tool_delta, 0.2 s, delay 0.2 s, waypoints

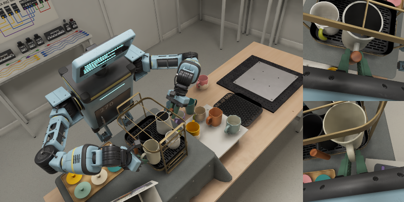R -183 879 531, 41 83 38, 67 0 -74, 12. L -39 882 782, -42 82 -39, -67 0 74, 18. Base. Camera 1237, -11 69 71, 99 16 0

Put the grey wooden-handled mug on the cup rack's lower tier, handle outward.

R519499531500500502488 L513500531500501501482 B500500500
